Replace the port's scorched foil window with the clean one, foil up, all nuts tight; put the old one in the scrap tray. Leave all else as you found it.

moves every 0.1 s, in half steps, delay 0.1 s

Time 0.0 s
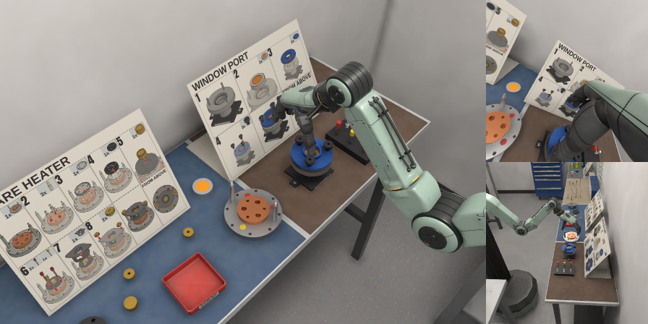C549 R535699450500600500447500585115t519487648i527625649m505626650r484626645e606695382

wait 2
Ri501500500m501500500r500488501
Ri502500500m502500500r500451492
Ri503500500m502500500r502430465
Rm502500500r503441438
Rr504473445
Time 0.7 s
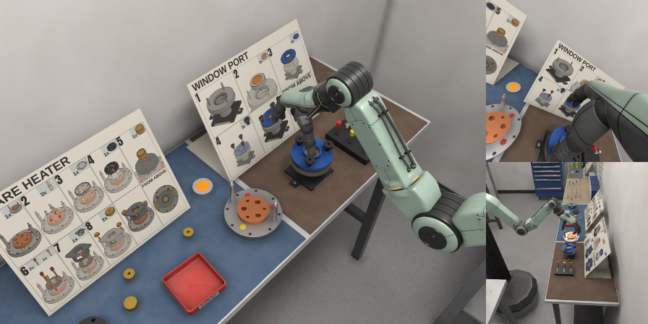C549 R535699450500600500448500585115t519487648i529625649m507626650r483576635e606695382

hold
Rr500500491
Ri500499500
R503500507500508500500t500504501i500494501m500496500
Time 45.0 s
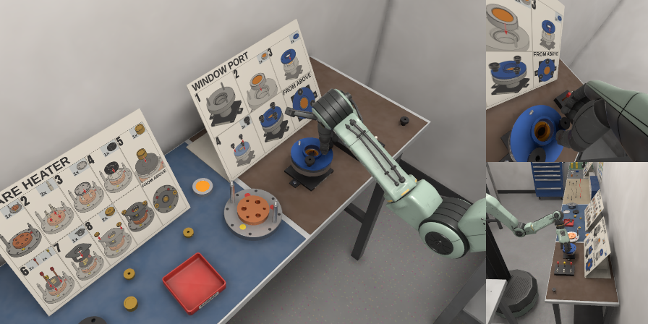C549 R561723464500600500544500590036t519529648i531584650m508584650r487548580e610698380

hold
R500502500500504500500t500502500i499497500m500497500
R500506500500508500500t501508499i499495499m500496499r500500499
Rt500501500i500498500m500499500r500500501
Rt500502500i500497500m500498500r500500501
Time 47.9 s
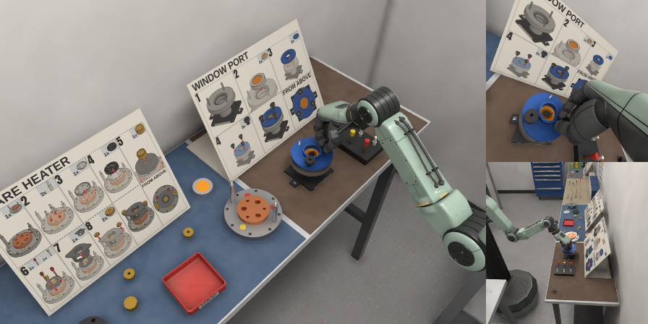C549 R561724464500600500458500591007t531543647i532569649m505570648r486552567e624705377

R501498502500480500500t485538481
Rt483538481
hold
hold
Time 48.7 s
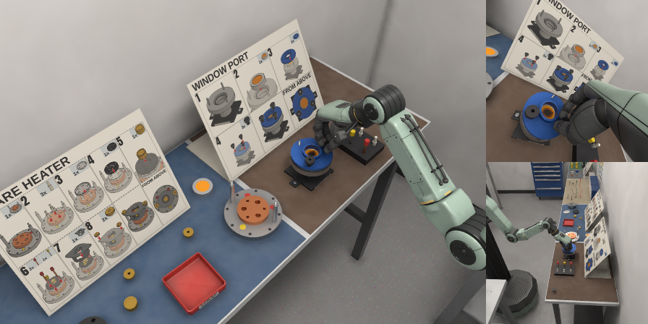C549 R561724464500600500451500587010t533541647i532571650m505570649r486552567e626705377

R500500500500504500500t499500500i500501499m500501499
R500498500500506500500m500501500
R502498499500508500500t498496500i500505500m500505500r500500501
R500500500500506500500t492491501i500510500m501511501r500498505
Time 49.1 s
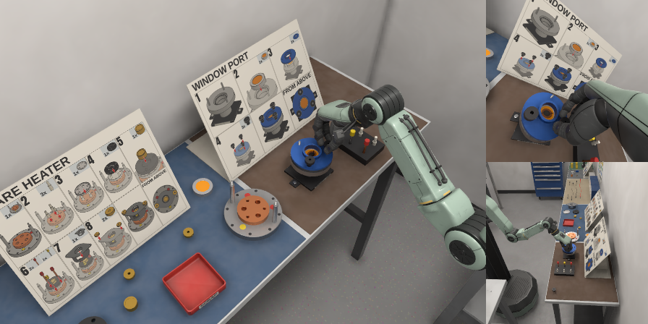C549 R561724464500600500455500589013t533539648i532572650m505572648r486552567e625705377

R500500500500506500500t487487501i499512500m502514501r500499506
R500500500500506500500t489491501i499508500m503509501r500499506
R500500500500506500500t495497500i499503500m502502500r500499506
R500500500500508500500m501499500r500499506
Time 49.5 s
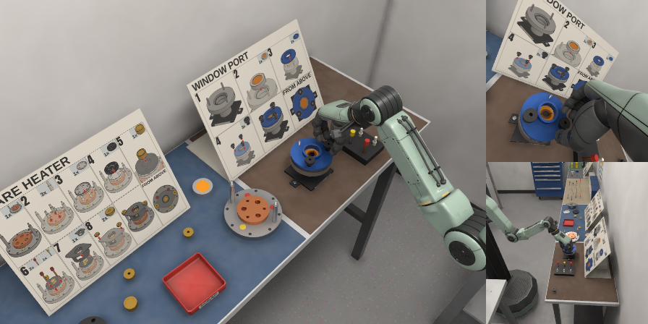C549 R561724464500600500459500591038t520527649i531584650m507585649r487550574e625705377

R500500500500508500500t500501500r500498505
R500500500500506500500
R500500500500506500500t499500500
R500500500500512500500
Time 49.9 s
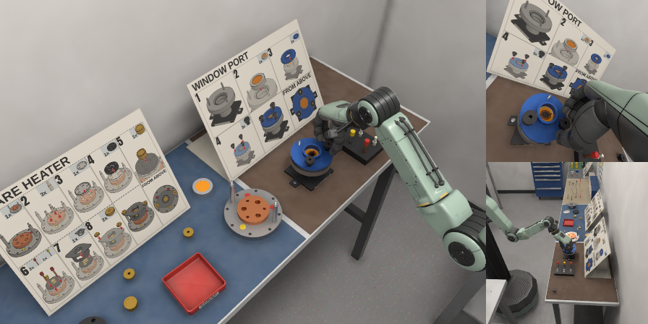C549 R561724464500600500464500593036t520528649i531584650m508584649r487548580e624705377

R500500500500536500500
R499500498499560498500
R499500498499570498500
R497500499502572499500
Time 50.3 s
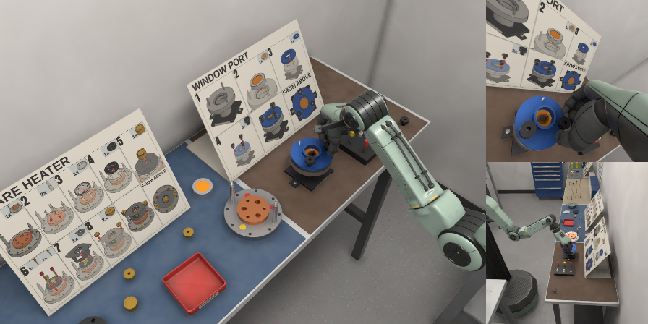C549 R562724464500600499496500600036t520528649i531584650m508584649r487548580e621704376

R498498501502574499500
R500498500499568498500
R500500500499542498500
R500500500
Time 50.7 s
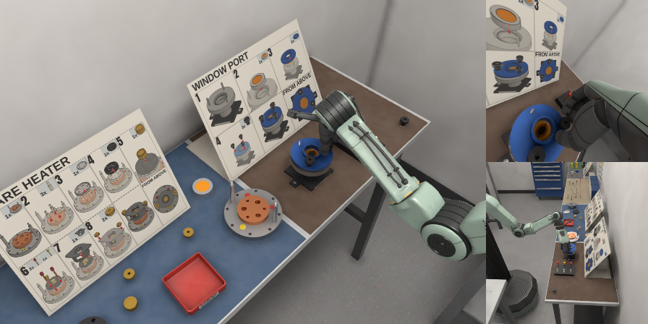C549 R561724464499600500545500589036t520528649i531584650m508584649r487548580e611699379

R502500499499502498500
Rt500501500i500499500m501499500
R500500500500500500500i500501500m501500500
Rt501512498i500495499m500495499r500501498
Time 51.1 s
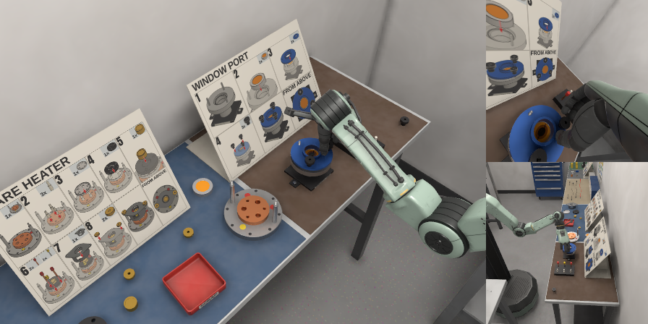C549 R562724464500600500548500588035t520529649i531584650m508583649r487548580e610697380

Rt500501500i500499500m500499500r500501500
Rt500503500i500499500m500499500
Rt501516496i499493499m500492498r500500498
Rt502524492i499489497m499488496r500500496
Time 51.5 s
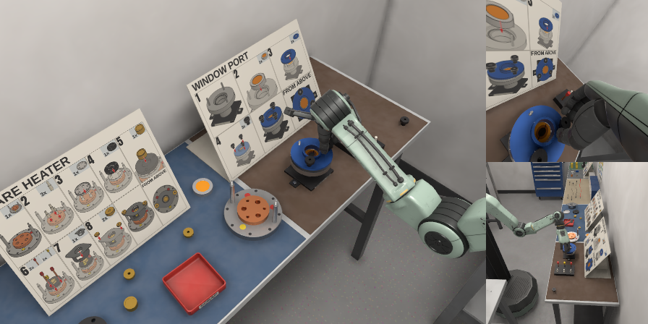C549 R561724464500600500548500588029t520533648i531582649m508581649r487549579e610697380

Rt504533487i498484495m499484494
Rt505538482i498484494m499484492r500500497
Ri498485495m499484493r500500497
R502498504500496500500t505539482i498483495m499481492r500500497
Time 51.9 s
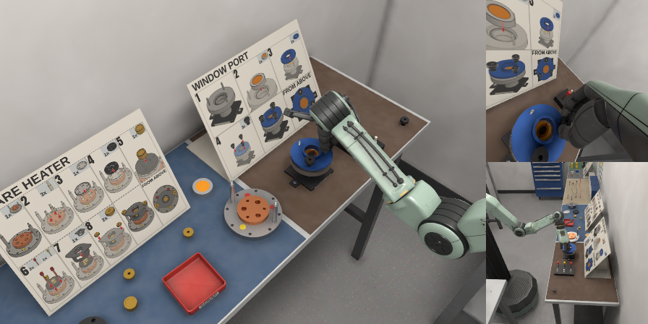C549 R561724463500600500547500588015t519540647i530574648m508575647r487549575e610698380

R502498504500478500500r500501497
R504498505500458500500i498483494r500501497
R504498505501448502500r500501497
R502500504501446502500
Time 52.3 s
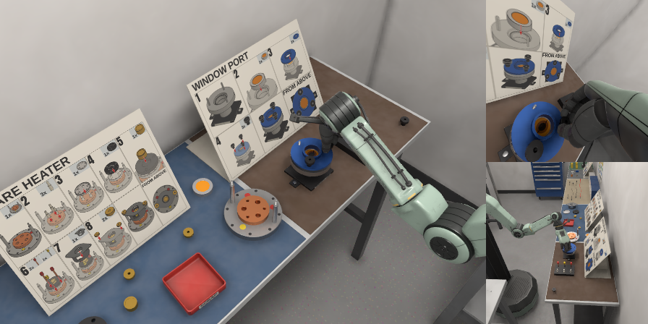C549 R561724463500600500527500596014t523540647i530574649m507573647r487550571e613700379

R500500504500452500500t501539481m500485493r500501497
R501498506500458500500
R498498505501464502500t497537481r500501498
R498498505501466502500
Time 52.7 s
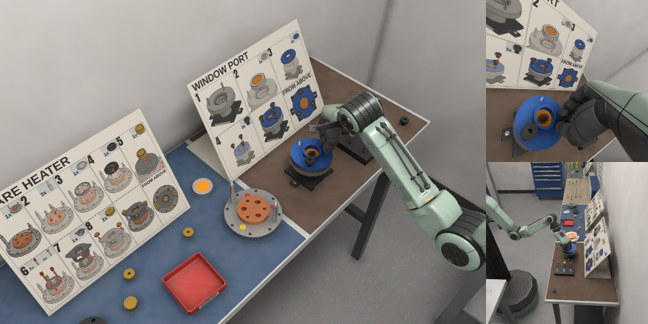C549 R562724463501600499493501600011t528542647i531574649m506571647r487551567e619703376

R498498505501466502500t493536482i497482493
R498498505501466502500
R495498504501466502500t489536483m502489495
R495498504501466502500
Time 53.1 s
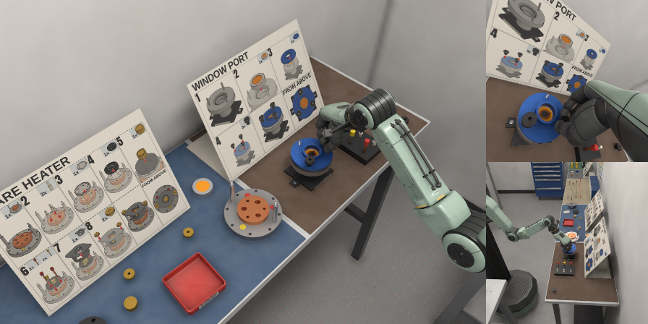C549 R562724463500600500470501595010t530543646i531575649m506569647r487551567e623705376

R495498504501466502500t489536482
R496498506500468500500
R498500505500480500500t495538481i497485494m500484492
R499500507
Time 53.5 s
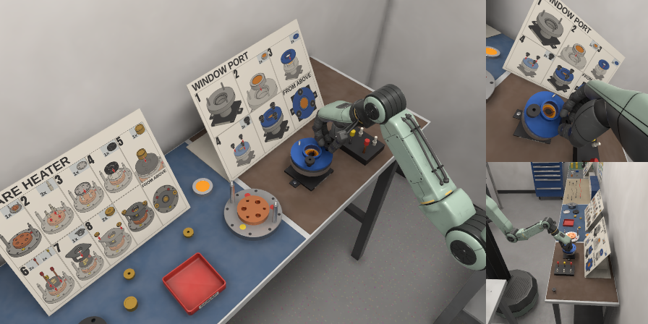C549 R562724463501600500449501586014t520541647i531572648m508575649r487551567e626705377

hold
hold
R499502503500500500500
hold
Rm499481491
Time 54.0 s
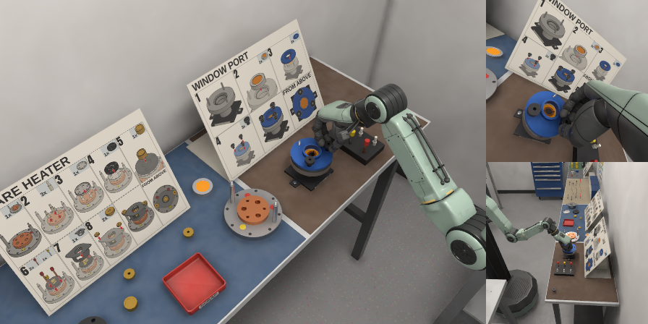C549 R562724463500600500448500585014t519541647i531572648m508575648r487551567e626705377

hold
Rt499524491i498491497m500488495
R501500506500502500500t500504499i500498500m501498500
R500500509500506500500t500499500i500501500m501500500
R500500509501508502500m501501500
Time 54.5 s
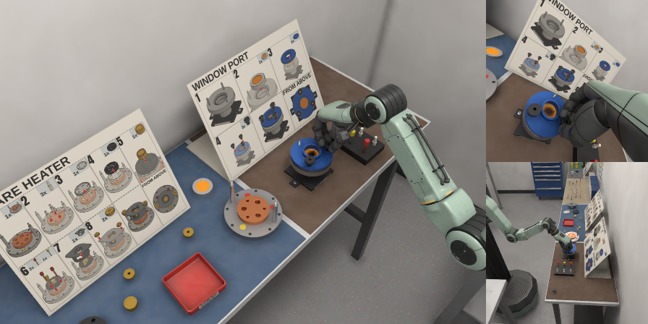C549 R561724463500600500449500586015t519540647i531572648m507575648r487551567e626705377

R501500506501508502500t499501499i500502500m500502500
R502498504500506500500t499502499i500501500m500502500
R502496504500506500500t499499499i500504500m500504500
R499496503500506500500t499493500i500510501m500507501r500498505
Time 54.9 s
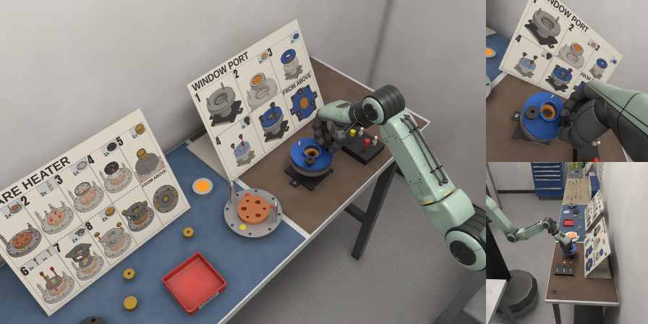C549 R562724464500600500453500588020t520536648i531574648m507577649r487551567e625705377

R502496510500508500500t499492500i500510501r500497507
R509498531500510500500t500493501i500506501r500498509
R509500546500512500500t500497501i500501501r500499507
R501500548500514500500t501501501r500500505
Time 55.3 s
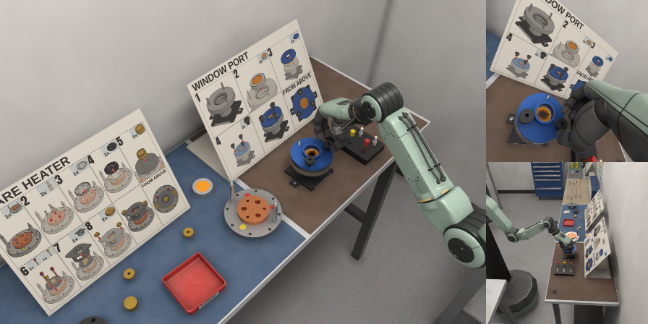C549 R562723467500600500459500591037t519527648i531584649m507583649r487549574e624704379

R486500539500514500500t501505500m501500500r500500503
R471500524502514499500t503506500
R462500504502514499500t504506500
R465500485503512501500t505503500
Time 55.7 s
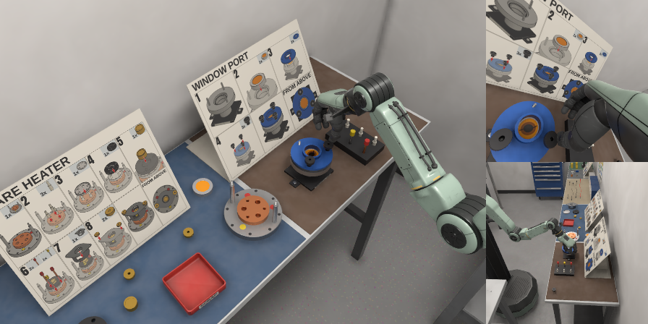C549 R561723475500600499469501595037t516527649i531584650m508584649r487548579e621700384

R474500470501512502500t507500501
R494500461500514500500t504497501
R514500461500514500500t502494501
R531502471500514500500t500491501
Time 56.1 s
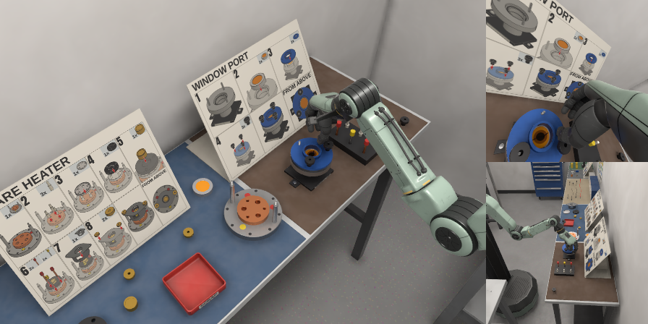C549 R556723471500600500478500598028t522536648i531584650m508584649r487548579e618700382

R539502485499514498500t496491501
R542502506499512498500t493493501
R537502525499512498500t491497500
R521500539500514500500t492503499
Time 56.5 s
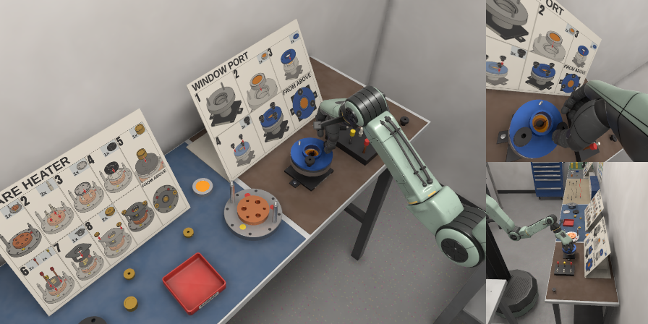C549 R562723467500600500488500599042t525523650i531584650m508584649r487548579e621703378

R501500541500514500500t494507499
R481500532500512500500t499509499
R468498516500512500500t503509499
R463500496500514500500t504506499
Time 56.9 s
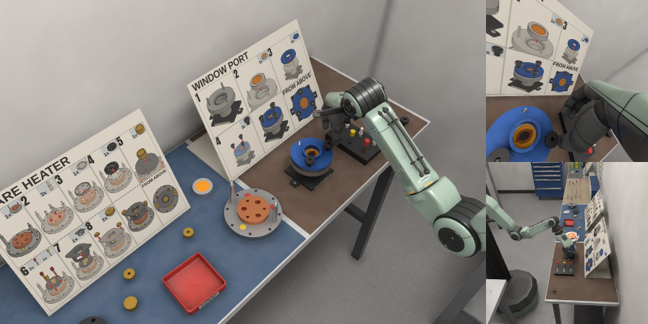C549 R564723475500600500498500600039t514525649i531584650m508584649r487548579e618700383

R467498480502514499500t509503500
R479498463502514499500t508498501
R497502458500514500500t506494502
R518502461498512501500t502489502
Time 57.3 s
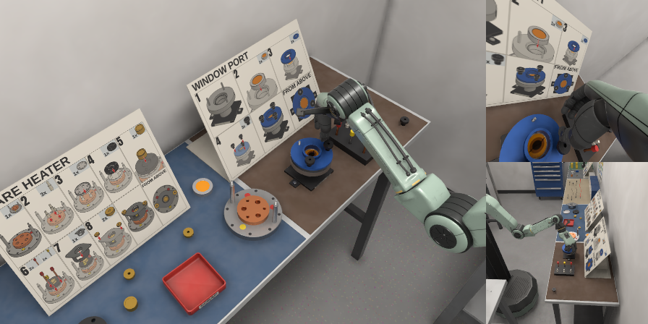C549 R558723472500600501508499600026t520539646i531584650m508584649r487548579e614698383

R537502475500512500500t498489502
R546502495499514498500t495491501
R543500514497514499500t493496501
R531500530499514498500t493502500
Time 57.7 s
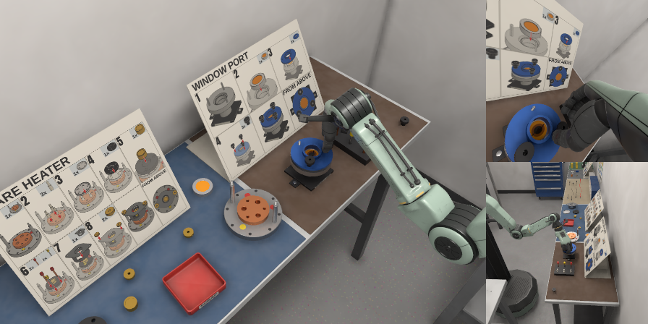C549 R563723467500600501518500598041t525523649i531584650m508584649r487548579e616701379

R512500538500514500500t495507499
R492500536500512500500t499511499
R475500528500512500500t504512499
R465500509500514500500t507509499
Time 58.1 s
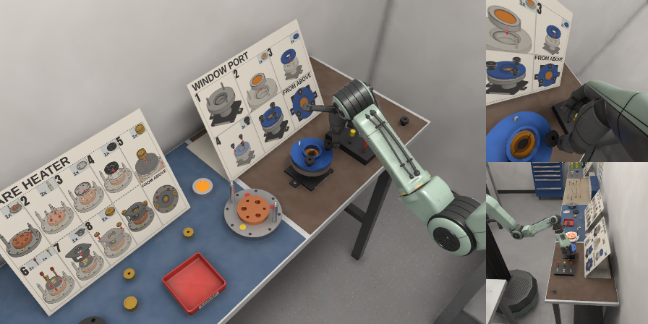C549 R567723473500600500528500596041t512523649i531584650m508584649r487548579e615699383

R461500491502514499500t511505500
R468500472502514499500t509499501
R484500459500514500500t505495501
R502500451500512500500t502494501
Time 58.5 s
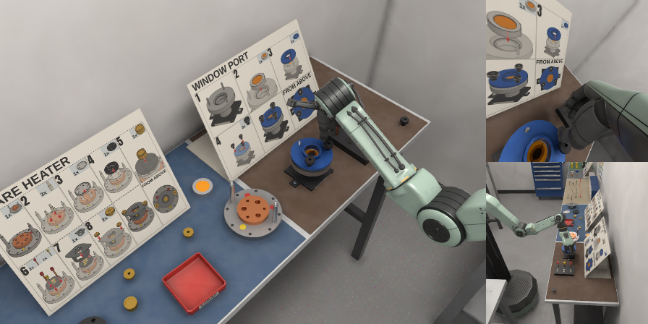C549 R560723473500600500537500593029t521536647i531584650m508584649r487548579e609695385

R515502459500510500500t499494501
R511502475500506500500t498496501
R503500492t497498501
Rt497500500
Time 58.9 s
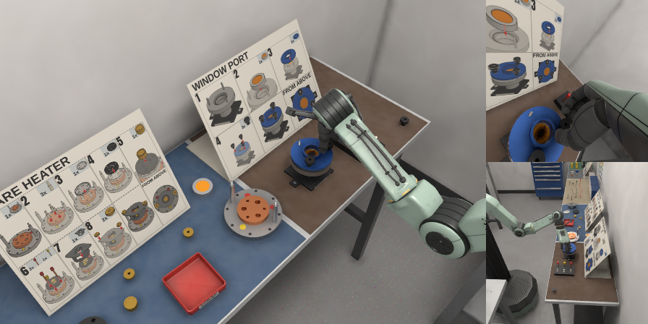C549 R562723464500600501544500590036t523529649i531584650m508584649r487548579e610698380

R500500500
hold
hold
hold
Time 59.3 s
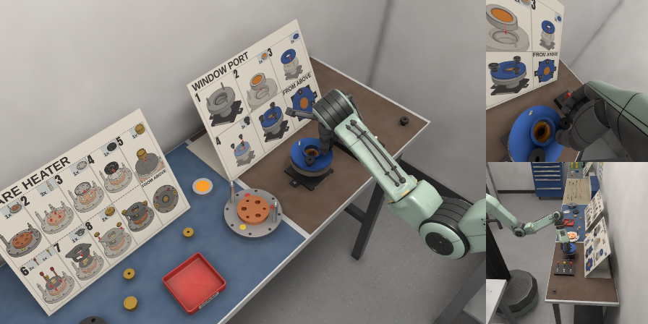C549 R561723464500600500544500590036t520529649i531584650m508584649r487548579e610698380

hold
R520500511
R539498520
R539498529
